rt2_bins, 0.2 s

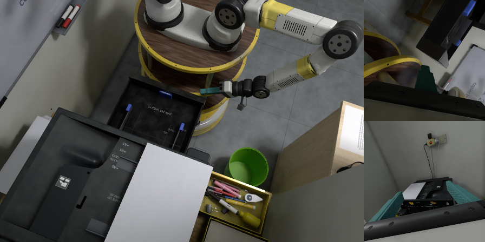R 368 -220 633, 93 34 -13, 34 -94 -4, 110. L 291 141 52, 17 -86 -48, 34 -40 85, 0. Camera 921 200 1204, -37 -8 -93, -34 94 6

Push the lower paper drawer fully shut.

0 128 128 128 128 128 128 0 141 127 128 129 128 130 255
